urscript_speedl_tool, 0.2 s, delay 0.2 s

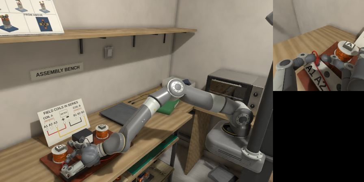R -301 665 733, -90 42 -9, -10 0 100, 16, tips 0 -21 158, 30 124 157, 0 19 160, -30 125 157. Base. Camera 743, 2 36 93, 100 -5 0

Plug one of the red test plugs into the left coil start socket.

speedl(in_tool([0.000, 0.000, 0.000, 0.00, 0.00, 0.00]), a=5)
rq_move(232)
set_thumb([0.000, 0.012, -0.002])
set_index([0.000, 0.000, 0.000])
set_middle([0.000, -0.012, 0.000])
set_ring([0.000, 0.000, 0.000])
set_base([0.000, 0.000, 0.00])
